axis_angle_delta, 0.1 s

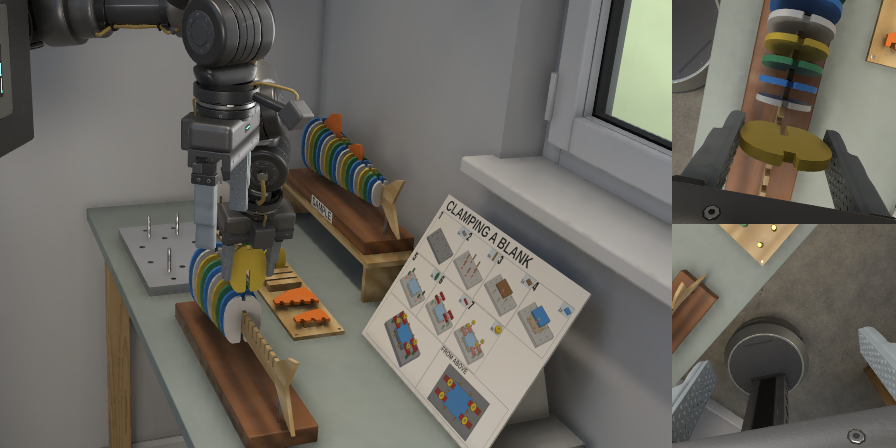R 581 -253 442, 0 0 -100, 0 -100 0, 110. L 509 127 204, -16 23 -96, 83 56 0, 59. Base. Camera 870 -1209 835, -16 92 -37, 98 19 7

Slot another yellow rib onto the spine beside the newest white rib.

right position: 0.0 0.1 0.0; rotation: -0.47 -0.87 0.13 0.1
left position: 0.1 -0.1 -0.8; rotation: 0.43 -0.55 -0.71 0.7; gripper: 5.3
base: 0.0 0.0 0.0
